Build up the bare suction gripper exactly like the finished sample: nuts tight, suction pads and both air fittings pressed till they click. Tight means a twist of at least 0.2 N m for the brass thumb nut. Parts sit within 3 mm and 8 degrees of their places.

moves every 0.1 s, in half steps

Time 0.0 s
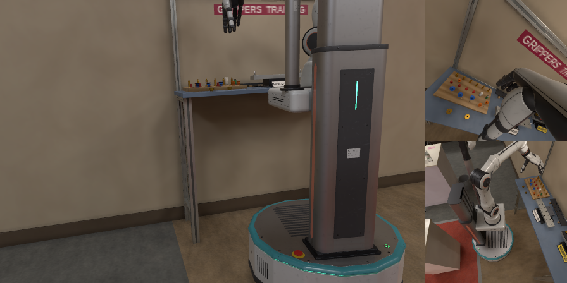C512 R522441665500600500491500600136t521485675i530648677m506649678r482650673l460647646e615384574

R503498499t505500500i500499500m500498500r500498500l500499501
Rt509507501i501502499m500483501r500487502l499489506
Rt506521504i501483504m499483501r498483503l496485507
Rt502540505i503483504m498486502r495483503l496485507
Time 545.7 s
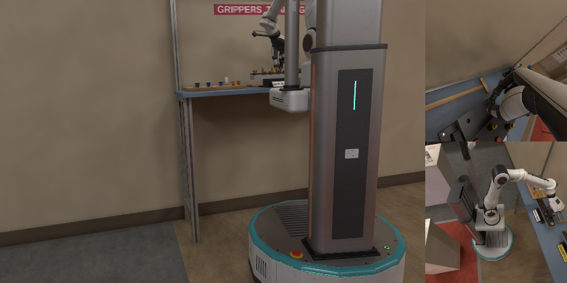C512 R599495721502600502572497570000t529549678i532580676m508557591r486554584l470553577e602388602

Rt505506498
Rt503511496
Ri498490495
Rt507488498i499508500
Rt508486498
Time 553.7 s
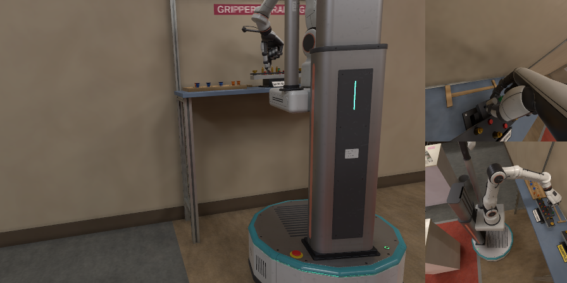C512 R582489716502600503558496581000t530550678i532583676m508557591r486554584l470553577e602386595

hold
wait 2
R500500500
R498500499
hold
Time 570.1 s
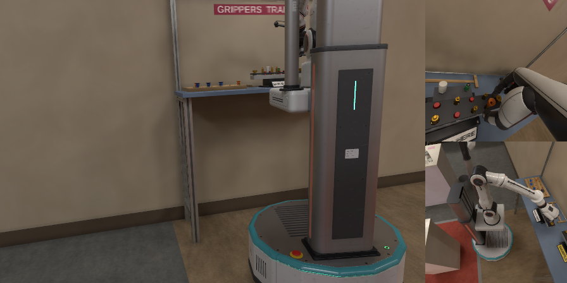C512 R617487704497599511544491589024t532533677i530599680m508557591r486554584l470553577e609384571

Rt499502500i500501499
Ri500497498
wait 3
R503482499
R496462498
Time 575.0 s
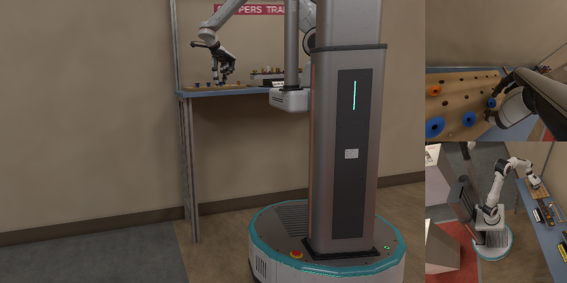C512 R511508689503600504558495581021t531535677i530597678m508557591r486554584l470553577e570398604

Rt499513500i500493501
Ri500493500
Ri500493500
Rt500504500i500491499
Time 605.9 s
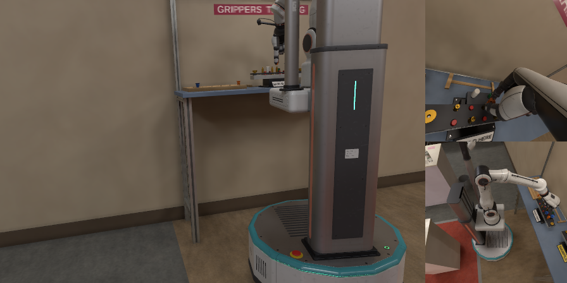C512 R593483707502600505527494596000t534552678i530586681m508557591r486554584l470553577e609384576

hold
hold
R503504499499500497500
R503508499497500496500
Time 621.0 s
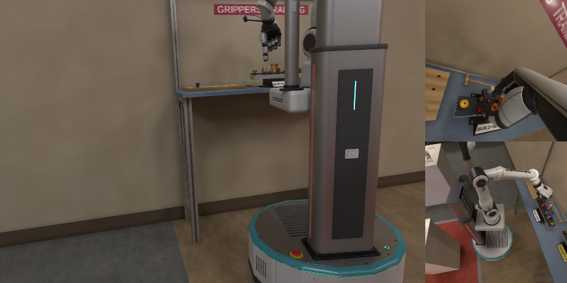C512 R573478695506600506525493597021t531535677i530597678m508557591r486554584l470553577e612384571

R397512488499494502500
R400516488498494504500
R398518487498494504500
R400518488
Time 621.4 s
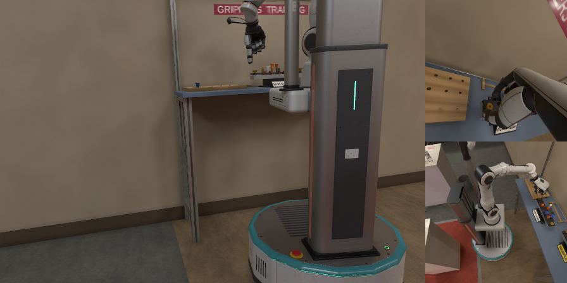C512 R551481692506600506521493597021t531535677i530597678m508557591r486554584l470553577e607384580

R400518488500494504500
R400518488500494504500
R400516488498494504500
R399516489498494504500
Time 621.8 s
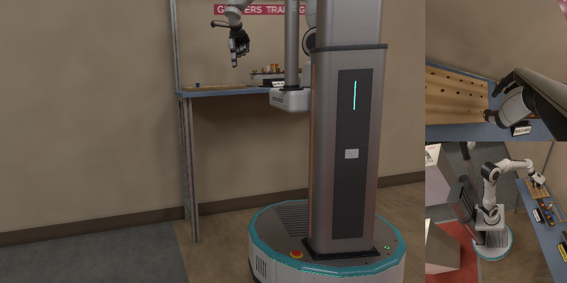C512 R529485689505600506518494598021t531535677i530597678m508557591r486554584l470553577e597385588

R402516489500494504500
R401516486500494504500
R401516486500494504500
R402516489500494504500
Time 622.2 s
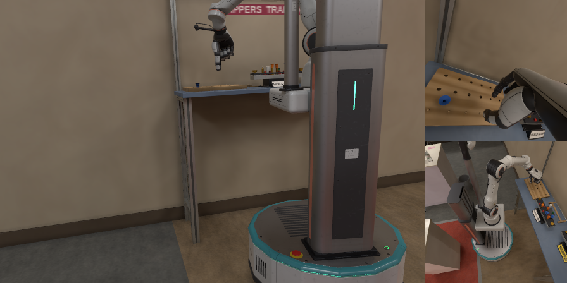C512 R506489686503600505514494599021t531535677i530597678m508557591r486554584l470553577e584389594

R402518489
R404522489500496504500
R411532489500494504500
R423538491
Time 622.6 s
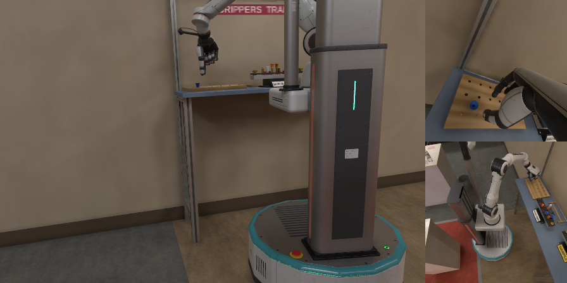C512 R485495683502600505511495599021t531535677i530597678m508557591r486554584l470553577e570396599

R455540494
R483536498501498503500
R500520500
hold
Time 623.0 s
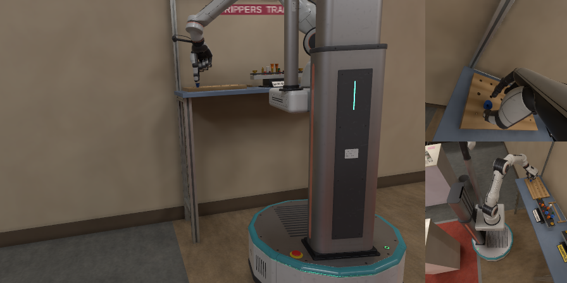C512 R479502683501600505510495599021t531535677i530597678m508557591r486554584l470553577e564399601

hold
hold
hold
hold
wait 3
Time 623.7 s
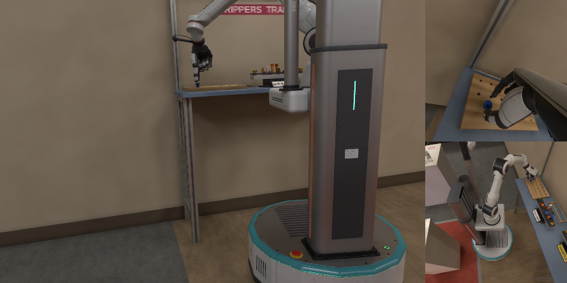C512 R479502683501600505510495599021t531535677i530597678m508557591r486554584l470553577e565399601

R503510499
R504524502
R504530502
R503524499
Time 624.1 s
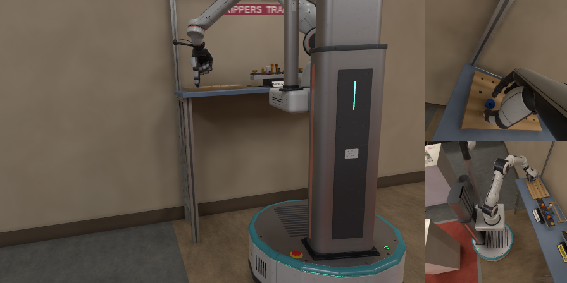C512 R479507683501600505510495599021t531535677i530597678m508557591r486554584l470553577e564400602

R501514498
hold
hold
hold
Rt499513500i500493501
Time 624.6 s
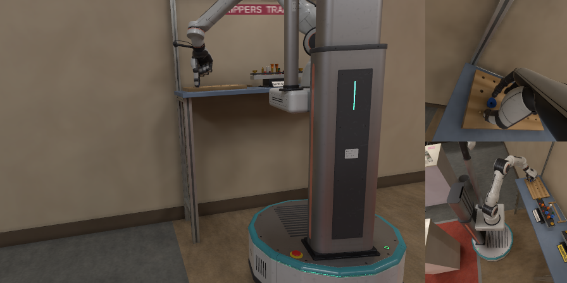C512 R479509683501600505510495599021t531535677i530597678m508557591r486554584l470553577e563401602

hold
Ri500493501
Ri500492499
Ri500491499
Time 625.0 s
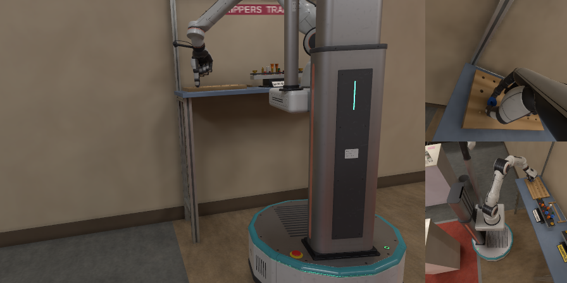C512 R479509683501600505510495599006t530546678i530589679m508557591r486554584l470553577e563401602

Rt500502499i500489498
Rt500505498i499489498
Rt501508497i499486496
Rt501511496i498486495
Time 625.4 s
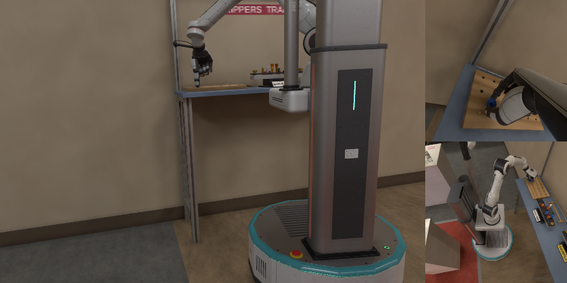C512 R479509683501600505510495599006t530543677i530584679m508557591r486554584l470553577e563401602

Rt502515496i499489496
hold
hold
R503480499
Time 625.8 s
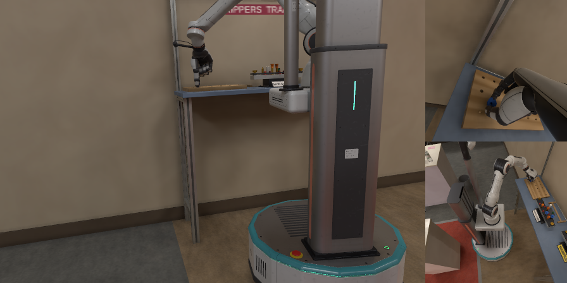C512 R479508683501600505510495599005t531545677i530586679m508557591r486554584l470553577e563401602

R507460499
R526438502
R548430507
R572438513
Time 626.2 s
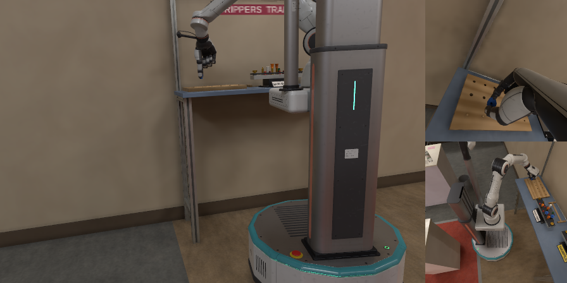C512 R486496684500600506510494599005t531545677i530586679m508557591r486554584l470553577e570396599

R589452516
R599466519
R602472518
R602476518
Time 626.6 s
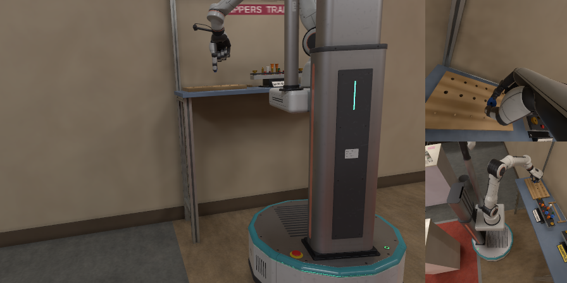C512 R507489689500600505510495599005t531545677i530586679m508557591r486554584l470553577e585389595

R602478518
R603478519
R603478519
R599478519
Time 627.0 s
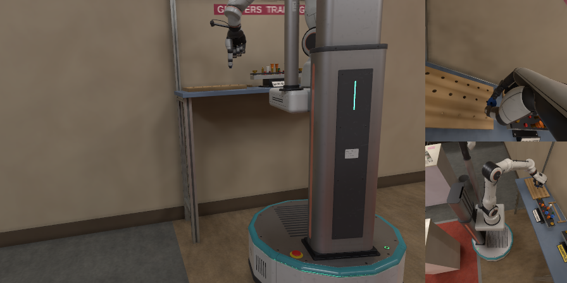C512 R529484694500600505510495599005t531545677i530586679m508557591r486554584l470553577e597385588

R603478519
R602478518
R603478519
R603480519
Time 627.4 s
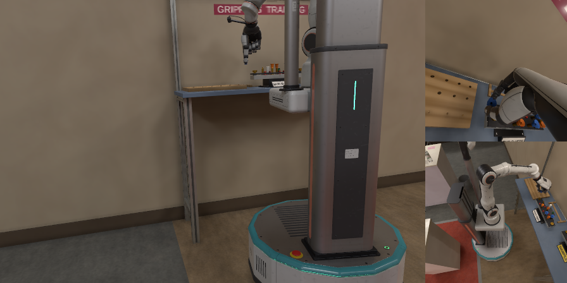C512 R551480698500600505510495599005t531545677i530586679m508557591r486554584l470553577e606384581

R602484518
R599492519
R591502517
R561518510
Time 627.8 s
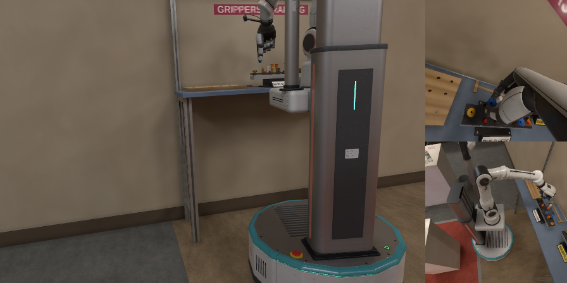C512 R570480702500600505510495599005t531545677i530586679m508557591r486554584l470553577e610384575

R528526503
R508518502
R503506499
hold
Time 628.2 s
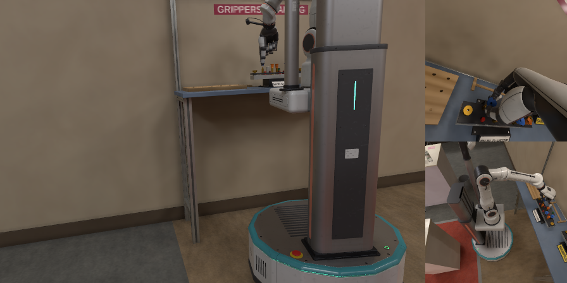C512 R572483703501600505510495599005t531545677i530586679m508557591r486554584l470553577e609384576

hold
hold
hold
R502502501
R502506501
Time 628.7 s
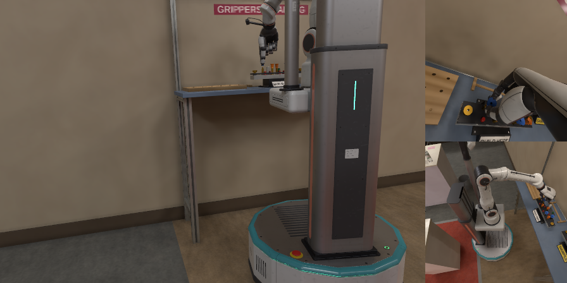C512 R572483703501600505510495599005t531545677i530586679m508557591r486554584l470553577e609384576

R504510502
R504508502
R502506501
hold
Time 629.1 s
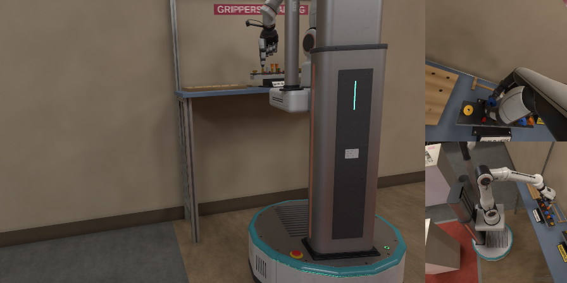C512 R572485703501600505510495599005t531545677i530586679m508557591r486554584l470553577e609384577

R501502498
hold
R501502498
R501498498
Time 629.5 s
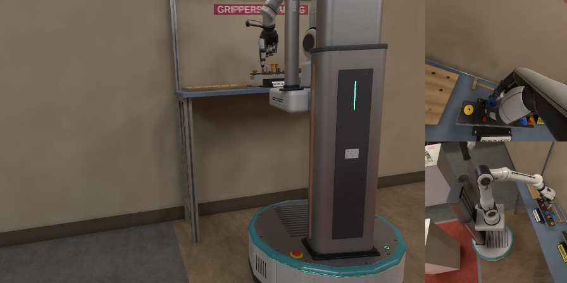C512 R572486703501600505510495599005t531545677i530586679m508557591r486554584l470553577e609384577

hold
hold
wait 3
R502496501
R502494501
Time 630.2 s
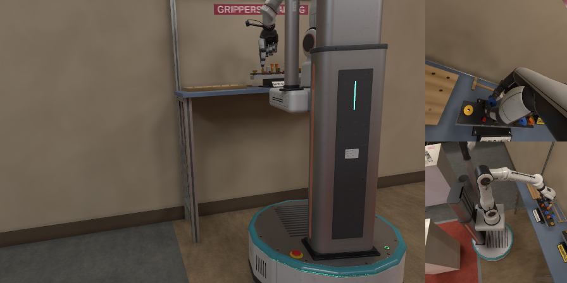C512 R572485704501600505510495599005t531545677i530586679m508557591r486554584l470553577e609384577

R503494499
hold
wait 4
R501500498
R501502498
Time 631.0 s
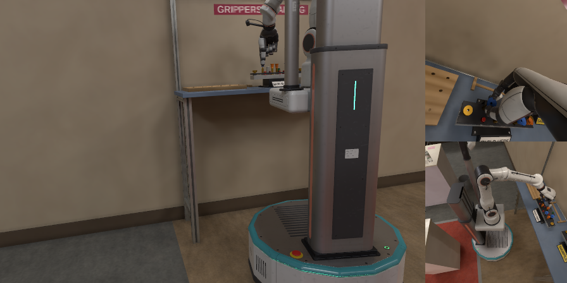C512 R572485703501600505510495599005t531545677i530586679m508557591r486554584l470553577e609384577

R501504498
hold
R501502498
hold
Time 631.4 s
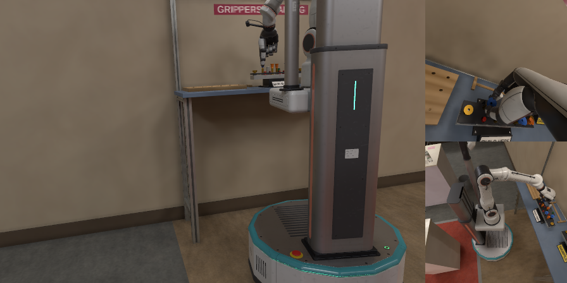C512 R572486703501600505510495599005t531545677i530586679m508557591r486554584l470553577e609384577

R501502498
R501502498
R501504498
hold
